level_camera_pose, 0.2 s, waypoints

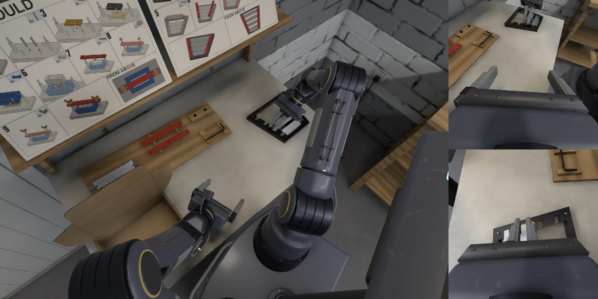R 234 895 602, -54 70 -46, -65 0 76, 11. L 33 806 290, 45 54 71, 85 -1 -53, 110. Base. Camera 1755, 4 88 48, 100 -4 0
R558724401446570454435500576011 L508701322545554571585499447110 B500500500

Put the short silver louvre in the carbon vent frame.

R559725400445569453435500576000 L508701323
